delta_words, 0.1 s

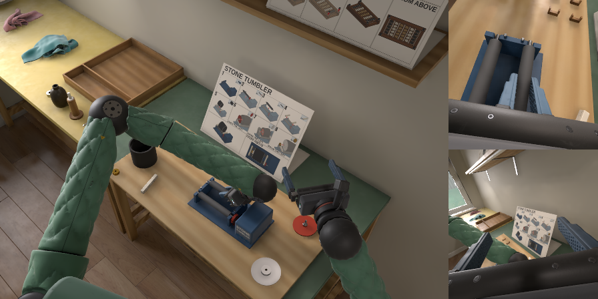R 205 802 663, -18 7 98, 98 -2 18, 110. L 0 1183 875, -55 70 45, 64 1 77, 21. Base. Camera 1248, 0 74 67, 100 0 0

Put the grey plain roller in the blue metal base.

R right 0 L down 4 close 21 B500500500
